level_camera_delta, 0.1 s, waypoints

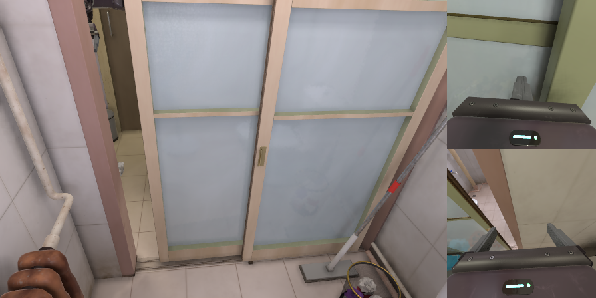R -595 361 1253, 11 57 -82, -99 0 -14, 109. L 479 214 1148, 24 0 -97, -97 0 -24, 0. Camera 1556, 2 56 83, 100 -4 0

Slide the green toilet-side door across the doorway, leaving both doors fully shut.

R500501498500499500500 L488498490500503500505
